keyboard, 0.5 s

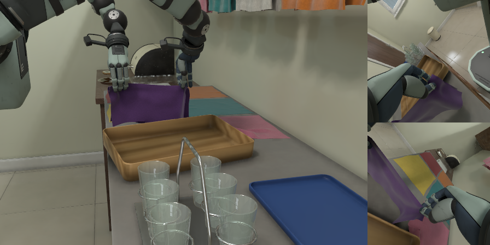R -3 194 1004, 0 100 0, -23 0 97, 0, tips 15 32 103, 18 42 104, 4 36 104, -10 38 102. L -189 193 960, 0 100 0, -24 0 97, 0, tips 15 -39 101, 16 -50 105, 3 -37 105, -11 -38 102. Base. Camera 342, 0 29 96, 100 0 0

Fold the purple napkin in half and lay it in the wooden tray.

R> d1 f12 s8 q3 L> d6 f12 s27 q4
